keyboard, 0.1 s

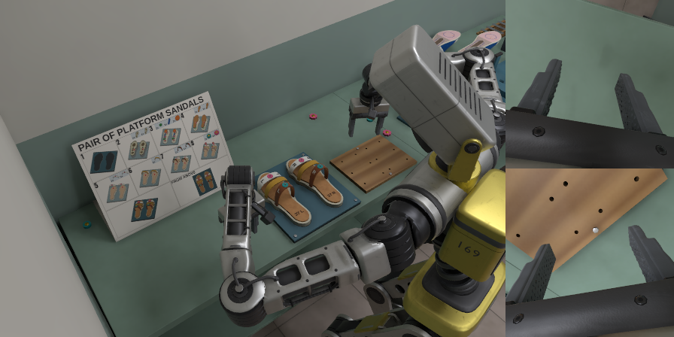R 335 953 1137, 0 100 0, -100 0 -9, 76. L -49 960 736, 0 100 0, -81 0 -59, 56. Base. Camera 1060, -2 70 72, 100 3 0

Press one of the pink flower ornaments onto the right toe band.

R> d19 f6 w19 e3
